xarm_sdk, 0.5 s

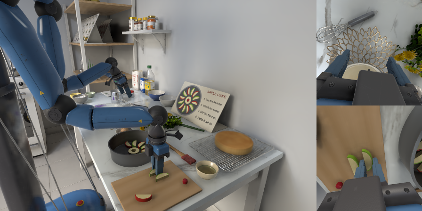R 504 -260 25, 0 0 -100, -30 95 0, 19. L 421 377 156, 35 16 -92, 43 -90 0, 94. Base. Camera 382 -851 502, 20 92 -34, 98 -21 0
right.set_servo_cartesian([504.1, -260.4, 24.6, -179.8, 0.0, -162.3])
right.set_gripper_position(173)
left.set_servo_cartesian([420.6, 376.8, 156.2, 179.7, -22.8, 25.7])
left.set_gripper_position(850)
base.move(0.0, 0.0, 0.0)

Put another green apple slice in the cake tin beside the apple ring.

right.set_servo_cartesian([494.7, -252.3, 87.7, -179.8, 0.0, -150.1])
right.set_gripper_position(148)
